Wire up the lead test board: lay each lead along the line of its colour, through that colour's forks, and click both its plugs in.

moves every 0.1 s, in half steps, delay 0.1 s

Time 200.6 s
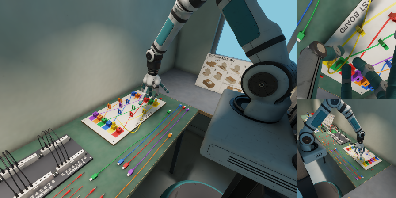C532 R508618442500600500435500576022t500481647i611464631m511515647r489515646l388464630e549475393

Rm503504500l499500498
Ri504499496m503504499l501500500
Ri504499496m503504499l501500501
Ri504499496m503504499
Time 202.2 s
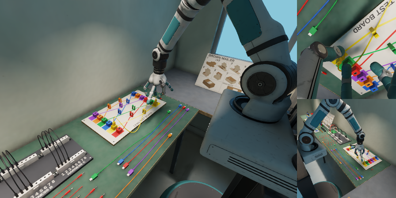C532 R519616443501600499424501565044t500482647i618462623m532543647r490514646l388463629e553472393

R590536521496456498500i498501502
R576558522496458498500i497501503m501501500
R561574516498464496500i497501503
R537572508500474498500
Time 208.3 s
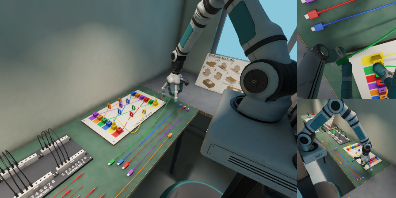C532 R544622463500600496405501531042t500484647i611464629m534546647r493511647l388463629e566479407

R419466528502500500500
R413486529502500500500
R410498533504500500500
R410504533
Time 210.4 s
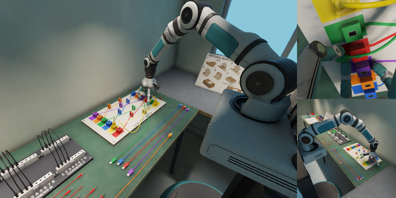C532 R506640478500600500405500532043t500481646i611464629m534546647r492509647l388463629e545506415

R500506498
hold
Rt500504500r500502499
Rt500505499r499504499
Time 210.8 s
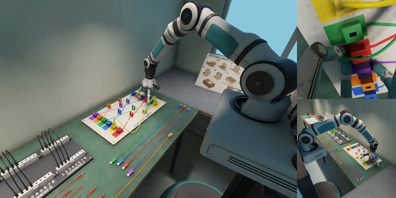C532 R506640478500600500405500532042t500482647i611464629m534546647r493509647l388463629e545506416

Rt500507498r499505499
Rt500507497r500502499
Rt500505497r501498499
Rt500501498r502493499
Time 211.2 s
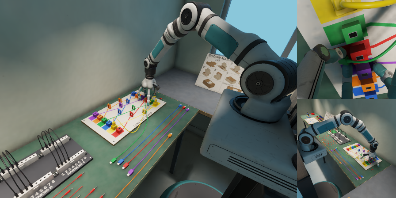C532 R506641478500600500405500532042t500486646i611464629m534546647r492515647l388463629e545506416

hold
R504496496500496500500
R507492495500492500500
R506492497
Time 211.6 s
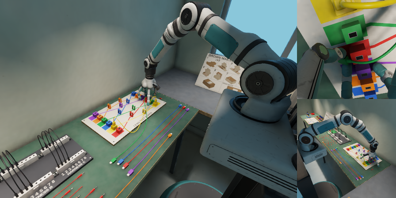C532 R506641477500600500405500531042t500485646i611464629m534546647r492512648l388463629e545506416

hold
hold
hold
R500498498500498500500t500510499r509487491
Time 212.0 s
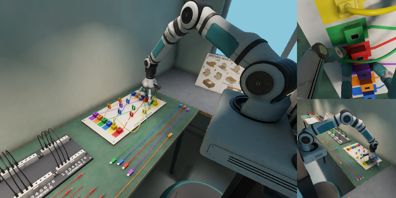C532 R507640477500600500404500529042t500485646i611464629m534546647r492512648l388463629e545505415

Rt500511499
Rr508487492
Rr504487493
hold
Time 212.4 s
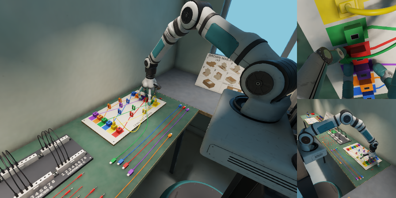C532 R507640477500600500404500528040t500486649i611464629m534546647r495512647l388463629e545505415

Rr502487494
Rt500511495r502488494
hold
hold
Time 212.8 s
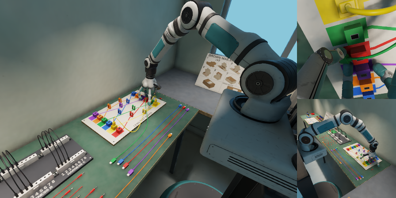C532 R507640477500600500404500528040t500486649i611464629m534546647r494512647l388463629e545505415

R500488502
R498478502
R494468495
R492462483
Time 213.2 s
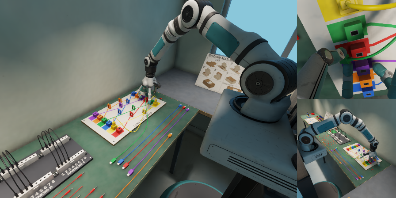C532 R506637477500600500404500528040t500487649i611464629m534546647r494513647l388463629e545504415

R483468468
R476478457
R473490453
R476496457
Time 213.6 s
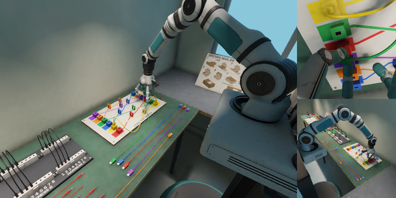C532 R502631470500600500404500528040t500487649i611464629m534546647r494513647l388463629e544498411

R481504468
R488510479
R495508487
hold
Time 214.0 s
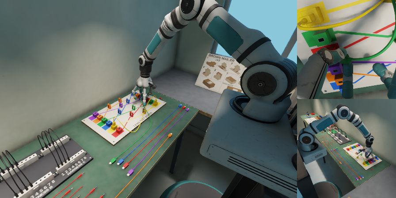C532 R498633464500600500404500528040t500487649i611464629m534546647r494513647l388463629e541497408

hold
R502498500
R500500500500504502500
R494510501500524502500
R490518503500540500500
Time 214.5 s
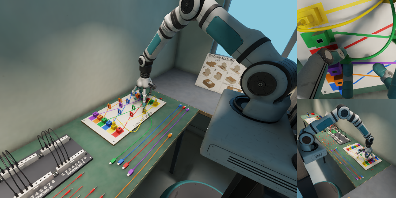C532 R498633464500600500404500529040t500487649i611464629m534546647r494513647l388463629e541497408

R494520501500530500500
R500518500
R504508502
R506502505
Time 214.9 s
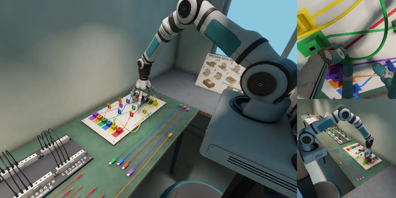C532 R496638465500600500412500547040t500487649i611464629m534546647r494513647l388463629e539500409

R508498505
R507496507
R507490509
R509486509
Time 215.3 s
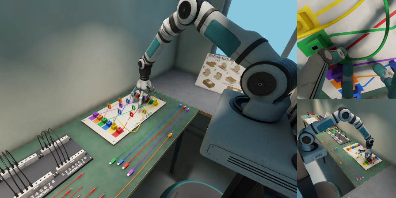C532 R497638466499600500412500547040t500487649i611464629m534546647r494513647l388463629e540501410

R511486511
R511488511
R513490513
R513492513
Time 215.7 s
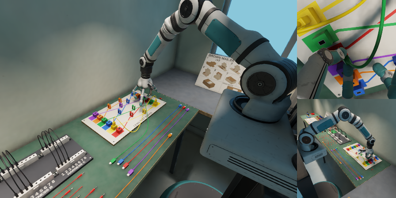C532 R499635468499600500412500547040t500487649i611464629m534546647r494513647l388463629e542500410

R509494511
R505496507
R504498502
R502494500502502498500
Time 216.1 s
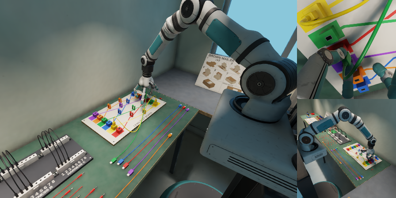C532 R501634471499600499412500547040t500487649i611464629m534546647r494513647l388463629e543500411

R499476494500508498500
R495458489500516500500
R497456492498538500500
R498460496496560500500
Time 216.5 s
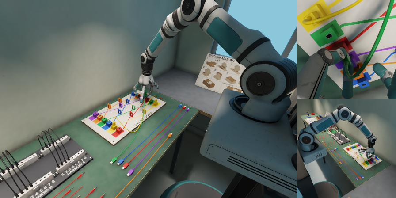C532 R501630470500600500415500553040t500487649i611464629m534546647r494513647l388463629e543497410

R500464500496570498500
R500464500496570498500
R502464498496570500500
R507468495496570500500
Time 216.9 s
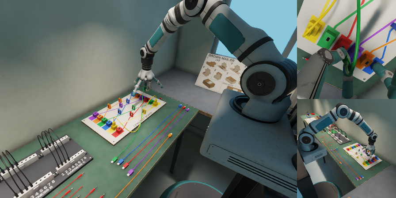C532 R500622470501600497450503586040t500487649i611464629m534546647r494513647l388463629e545493408

R513478489496572500500
R520488484494572499500
R526494481496570502500
R528498481496566502500
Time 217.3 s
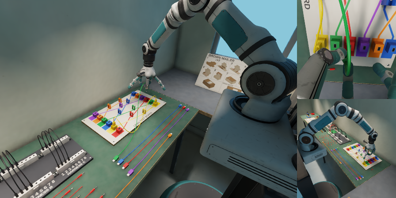C532 R502617468499600494502506600040t500487649i611464629m534546647r494513647l388463629e547489406

R526498483496556502500
R520498486498544502500
R511498491498526500500
hold
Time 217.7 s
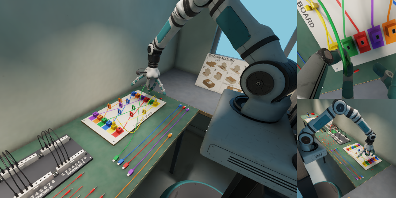C532 R507617464495600493543509590040t500487649i611464629m534546647r494513647l388463629e551485405

hold
hold
R513516511498496502500
R522534522498494504500
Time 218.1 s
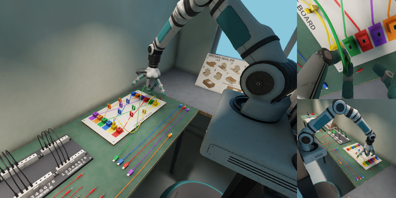C532 R508617464495600492547509588040t500487649i611464629m534546647r494513647l388463629e551485405

R518546520498496504500
R507550509
R502550500
R502540498
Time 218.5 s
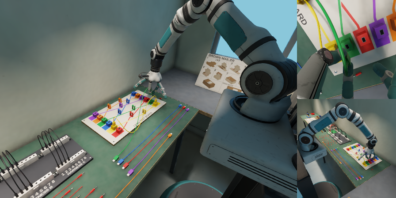C532 R511627468493599490544512589040t500487649i611464629m534546647r494513647l388463629e551492411

R502522498
hold
hold
hold
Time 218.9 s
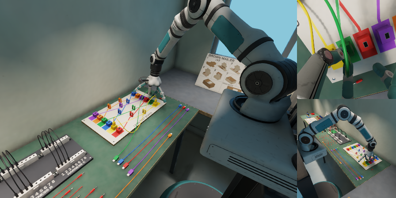C532 R511632468493599491544512589040t500487649i611464629m534546647r494513647l388463629e550496413

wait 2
R500500500
R500502500
R500502498
R500502498
R502502498
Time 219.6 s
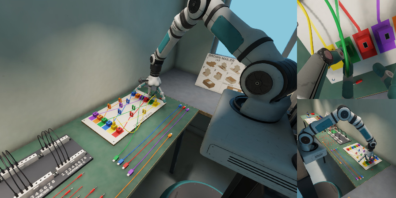C532 R511633468493599491544512589040t500487649i611464629m534546647r494513647l388463629e550496413

R502502498
hold
hold
hold
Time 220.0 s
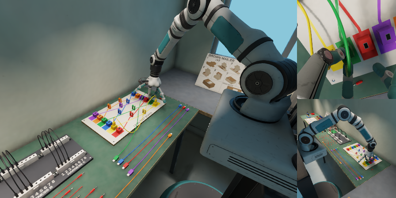C532 R511634468493599491544512589040t500487649i611464629m534546647r494513647l388463629e550496413

R500498498502500502500
R502498498504500502500
R502498496506500503500
R502498496506500503500
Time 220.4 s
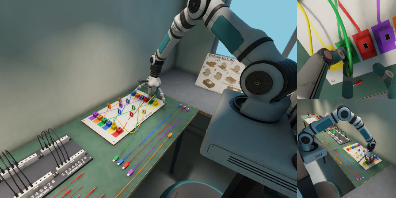C532 R511634468492599492544511589040t500487649i611464629m534546647r494513647l388463629e550496413

hold
R502500498
R502502498
R500502498
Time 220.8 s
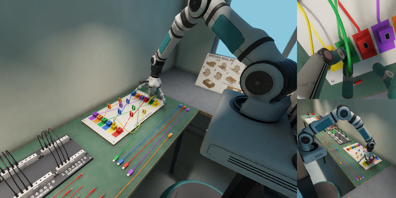C532 R511634467491599494544509589040t500487649i611464629m534546647r494513647l388463629e550495412

hold
hold
R502500498
hold
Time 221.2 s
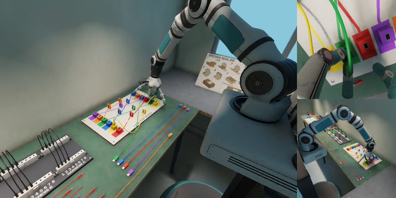C532 R511634467491599494544509589040t500487649i611464629m534546647r494513647l388463629e550495413

hold
R502502498
R502504496
R502506496
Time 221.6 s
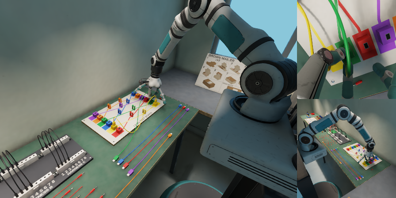C532 R511634467491599494544509589040t500487649i611464629m534546647r494513647l388463629e550495413

hold
R502504498
hold
hold
